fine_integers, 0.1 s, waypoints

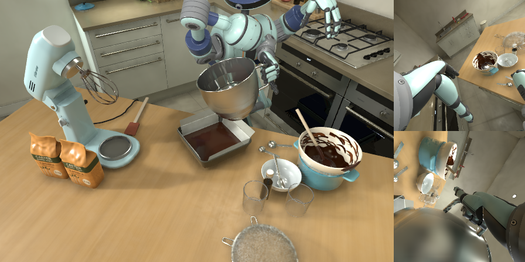R 476 -246 257, 26 -94 -23, 96 24 10, 0, tips 66 97 76, 23 46 56, 5 45 53, -12 42 48. L 470 -7 395, 0 0 -100, -100 -9 0, 96, tips 15 12 123, 21 -106 124, 4 -106 125, -13 -107 122. Camera 1122 -806 780, -67 33 -66, 47 88 -3
47585,-24621,25747,12192,14418,-8363,0,6569,9738,7646,2268,4650,5614,539,4494,5312,-1246,4199,4771,46958,-652,39517,-23146,21217,60,9600,1504,1200,12308,2110,-10565,12424,399,-10619,12530,-1254,-10689,12155

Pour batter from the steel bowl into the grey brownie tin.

47430,-24866,25637,11631,14273,-8972,6,6398,9517,7953,2312,4887,5579,532,4817,5271,-1220,4469,4622,46874,-621,39560,-23149,21217,45,9600,1504,1199,12308,2110,-10565,12424,398,-10619,12530,-1254,-10689,12155
